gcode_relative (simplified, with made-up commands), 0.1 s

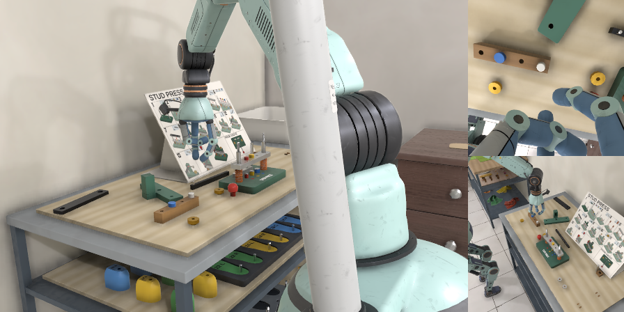R 454 -263 144, -1 7 -100, -32 -95 -6, 26, tips 0 28 102, 15 8 146, -16 8 146. Base. Camera -269 651 441, 54 -81 -25, -84 -55 -3

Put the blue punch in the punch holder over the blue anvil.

G91 G1 X2.1 Y19.0 Z-12.4 A-1.0 B-0.3 C0.7 S25.7
